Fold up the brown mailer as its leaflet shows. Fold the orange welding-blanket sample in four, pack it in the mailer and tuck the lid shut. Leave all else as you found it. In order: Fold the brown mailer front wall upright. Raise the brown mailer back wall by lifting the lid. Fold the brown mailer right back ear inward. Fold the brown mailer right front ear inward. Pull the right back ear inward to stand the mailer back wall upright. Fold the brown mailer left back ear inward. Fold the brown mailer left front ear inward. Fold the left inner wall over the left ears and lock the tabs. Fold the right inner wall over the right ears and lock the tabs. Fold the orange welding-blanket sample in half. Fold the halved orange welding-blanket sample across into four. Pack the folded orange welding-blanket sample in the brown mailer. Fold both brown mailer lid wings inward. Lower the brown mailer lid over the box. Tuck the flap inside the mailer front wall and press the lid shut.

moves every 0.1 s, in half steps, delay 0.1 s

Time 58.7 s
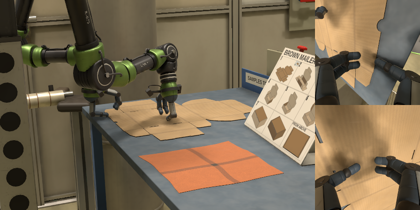C514 R504632718488594531466466588029t500476629i512523631m488523631e450576649 L453629730552583520423556470029t500524630i512478630m488477631e357567752

L503508499493500517500
L502508501494500515500
L503508499496500511500
L500508500498500508500
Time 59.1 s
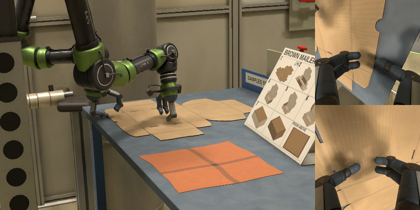C514 R504632718488594531466466588029t500477630i512523631m488523631e450576649 L453631730545588517418548468029t500524630i512478630m488477631e360569747

L498508499
hold
Rt500494503 L501504498
hold
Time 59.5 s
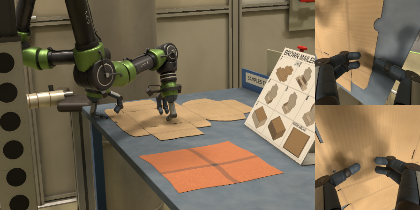C514 R504632718488594531466466588029t500477630i512523631m488523631e450576649 L453632730542589516417545468028t500523629i512478630m488477631e361569746

L501502498t500501500
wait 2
L502502501
Lt500502501
L506502501
L506502501
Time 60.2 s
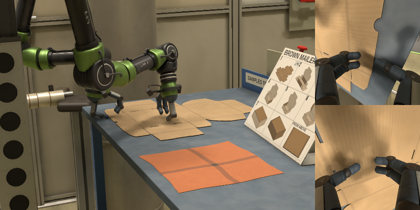C514 R504632718488594531466466588029t500477630i512523631m488523631e450576649 L454632730542589516417545468028t500523629i512478630m488477631e361570746

L508502502
L506502501t500502501
L505502503
L505502503
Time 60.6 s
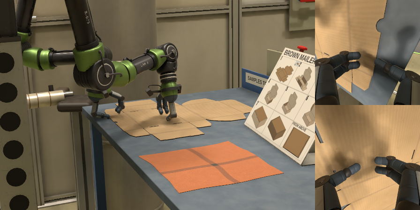C514 R504632718488594531466466588029t500477630i512523631m488523631e450576649 L455632730542589516417545468028t500523629i512478630m488477631e362570745

L505502503t500503502
hold
hold
Rt500493502
hold
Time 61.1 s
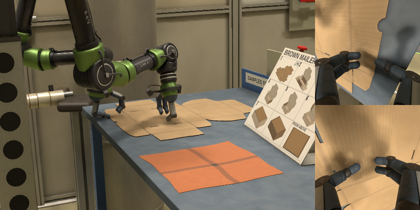C514 R504632718488594531466466588029t500476629i512523631m488523631e450575649 L455632730542589516417545468029t500524629i512478630m488477631e362570745

hold
L504502500
Rt500494503 L506502501t500502502
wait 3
L504502500
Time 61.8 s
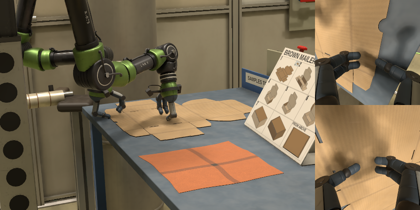C514 R504632718488594531466466588030t500476629i512523631m488523631e451575649 L455632730542589516416545468030t500525630i512478630m488477631e363570745

L504500500
L504498500t500500501
L502496501t500500501
L502494501t500499501
Rt500495504 L503492499
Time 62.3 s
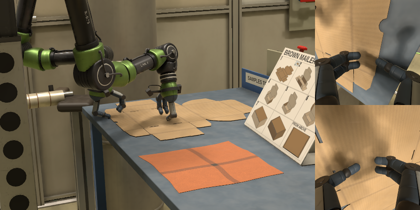C514 R504632718488594531466466588030t500476629i512523631m488523631e450576649 L456631730542589516417545468031t500526631i512478630m488477631e363570745

L503488499t500498500
L504486500t500497499
L504484500t500497498
Rt500494503 L504484500
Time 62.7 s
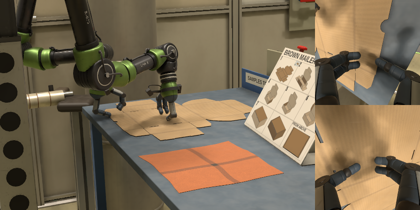C514 R504632718488594531466466588029t500477630i512523631m488523631e450576649 L456629731542589516417545468029t500524631i512478630m488477631e363570745

L502486501t500500499
L502488501
L502490501
L503492499
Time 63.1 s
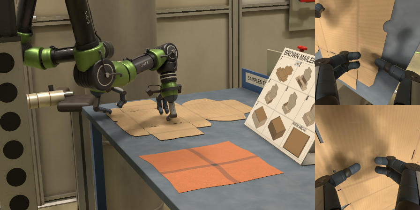C514 R504632718488594531466466588029t500477630i512523631m488523631e450576649 L457627731542589516417545468028t500523630i512478630m488477631e363571744

hold
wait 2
R498500499 L495500502501500498500
R499492497t500489502i500504500m500504500 L490500501502500496500
R499482497500498500500t500479505i500512504m500512504 L482498504503500495500
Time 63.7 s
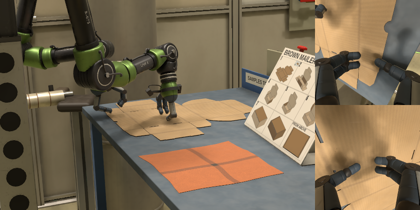C514 R504632718488594531466466588029t500476630i512523631m488523631e450576649 L457626731542589516417546468029t500524630i512478630m488477631e363571744

R500476496498496499500t500468513i500520515m500520515 L476498503504500493500
R500478496499492497500t500466513i500524515m500524515 L470498504504500493500
R499486493497488496500t500463508i500523510m500523510 L473498503503500490500
R499500493496486495500t500461500i500525504m500525504 L473498503502500492500
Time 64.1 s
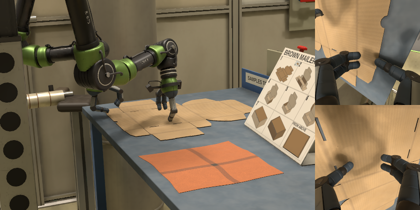C514 R504627718488595530464467587068t500457642i512542643m488542643e451575649 L453626732546587518419549469029t500524630i512478630m488477631e358568746

R500508491495484497500t500467496 L476498503502500492500
R502514492496484498500t500475494i500512500m500512500 L476498503504500493500
R502514492496482498500 L476498503504500493500
R501510494499482497500t500493497 L475498504505500491500
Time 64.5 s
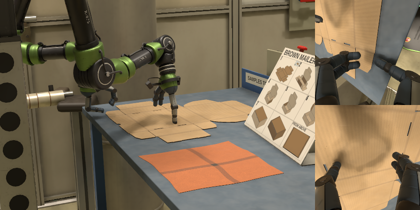C514 R504626717489596525455473585125t500424644i512566647m488566647e451575650 L449626733550584519421554470029t500524630i512478630m488477631e352565750

R501508494500482496500t500499499 L475498504503500490500
R500504496500482496500t500503501 L473498503503500490500
R502502496497482496500t500506502 L473498503502500492500
R501502498497480496500t500508503 L473498503502500492500
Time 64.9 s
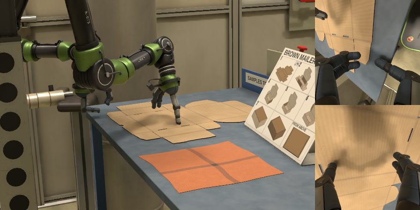C514 R504627716489597521447476581126t500418641i512567647m488567647e450576650 L445625734554582521424558471029t500524630i512478630m488477631e347560755

R501500498496480495500t500509503 L472500505504500493500
R501500498496482495500t500509502 L474500506504500493500
R499500497496482495500t500509502 L475500504504500493500
R499500497496482495500t500505501 L477502504502500492500
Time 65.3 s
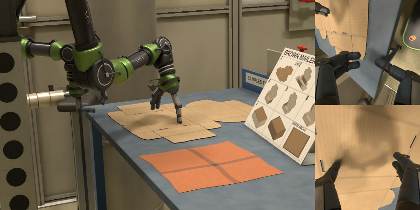C514 R505627716490598517436481575122t500427644i512567647m488567647e450576650 L440625735558578523427562472029t500524630i512478630m488477631e343556763

R500498496495482493500t500501501 L480504503501500494500
R500498496495484493500 L481508506501500494500
R500498496495484493500 L485510506
R499498497496482495500 L487514507502500496500
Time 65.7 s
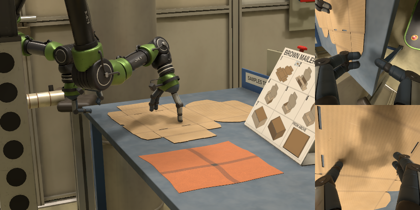C514 R505627716492599513428485568118t500431646i512567647m488567647e449576649 L436626736561576524429565473029t500524630i512478630m488477631e343552770

R499498497494482494500 L491518504
R502500496494482494500 L493520505
R502500496494484494500 L494522506
R500500496494484494500 L494522506
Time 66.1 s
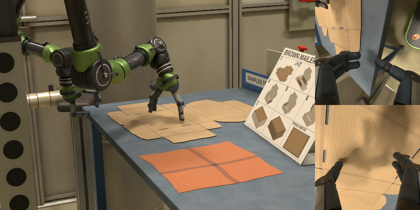C514 R505627715493599509422489561119t500431646i512567647m488567647e448576649 L435628737562575524430567473029t500524630i512478630m488477631e343551773

R499498497496482495500 L494524506
R499498497496482495500 L497524505
R499498497494482494500 L497524505
R500500496494484494500 L498520504
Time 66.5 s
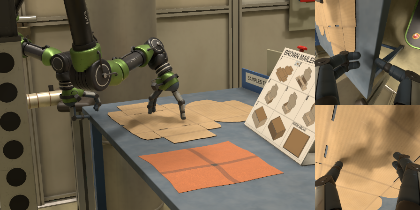C514 R505627715496600504415494552119t500431646i512567647m488567647e447576648 L434633739562575524430567473029t500524630i512478630m488477631e341551769

R498500495494484494500 L499514502
R500500496496486495500 L499508502
R499500497497488496500
R498502499
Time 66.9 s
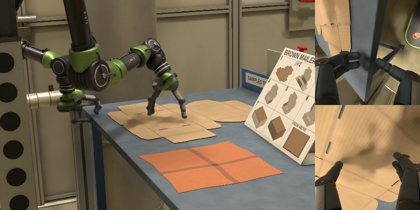C514 R505627714499600500410499543119t500431646i512567647m488567647e446576647 L434636739562575524430567473029t500524630i512478630m488477631e340551767

R498506499
R500508500
R501508498
hold
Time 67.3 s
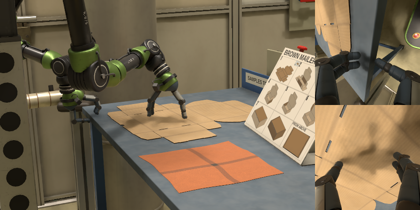C514 R505627714500600500409500541119t500431646i512567647m488567647e446576647 L434636739562575524430567473029t500524630i512478630m488477631e339551766

R499502497
hold
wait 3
R499502497
R499506497
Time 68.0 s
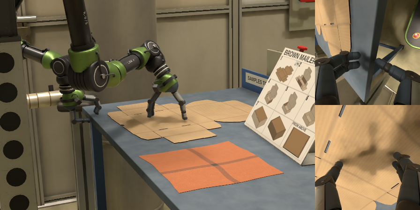C514 R505628714500600500409500541119t500431646i512567647m488567647e446576647 L434636739562575524430567473029t500524630i512478630m488477631e339551766

R499510497
R500510500
R500508500
R500508500
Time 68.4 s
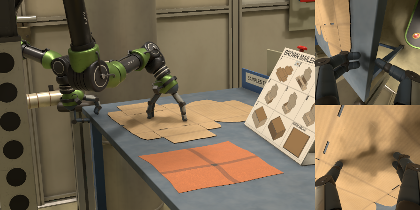C514 R505629714500600500409500541119t500431646i512567647m488567647e446576647 L434636739562575524430567473029t500524630i512478630m488477631e339551766

R499508497
R499510497
Rt500500499
hold
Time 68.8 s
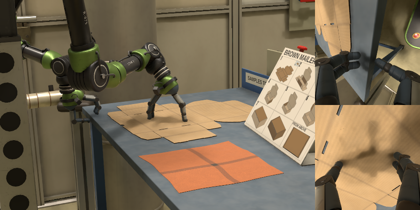C514 R505630714500600500409499541119t500431646i512567647m488567647e446576647 L433636739562575524430567473029t500524630i512478630m488477631e339551766

R498508499
Rt500501500
R496506498
R494506499
R487506499
R481508501t500501501
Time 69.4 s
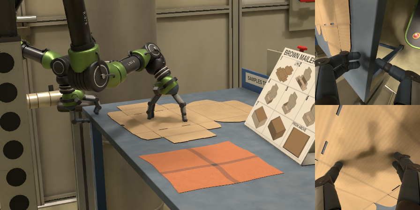C514 R505630714499600501409499541119t500431645i512567647m488567647e446576647 L434636739562575524430567473029t500524630i512478630m488477631e339551766

R475508500
R472508501i500501500m500501500
R470508500
R468508501t500503501
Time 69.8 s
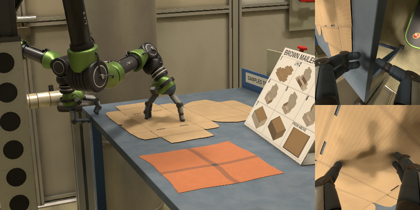C514 R503630715499600501409499541120t500430645i512567647m488567647e445576646 L434636739562575524430567473029t500524630i512478630m488477631e339551766

R469508499t500504501
R470508500
R479508497
R486508497t500504501
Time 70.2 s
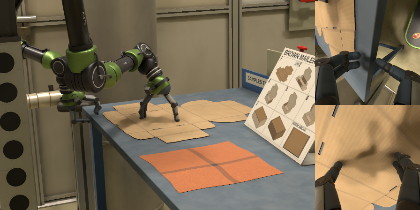C514 R497630716499600501409499541120t500431645i512568646m488568647e444577645 L434636739562575524430567473029t500524630i512478630m488477631e339551766

hold
Rm500499500
hold
R497506496
R497502496t500503502i500499501
R499498497
R501492494
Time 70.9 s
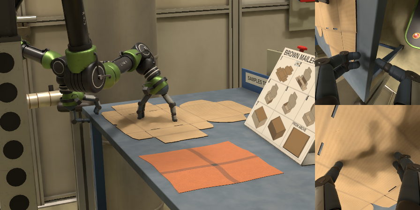C514 R496630716499600501409499541120t500431645i512568646m488568646e444577645 L434636739562575524430567473029t500524630i512478630m488477631e339551766

R505488491i500499500
R515490485498498499500
R525494479498496499500t500499499
R531498473498494499500t500498498
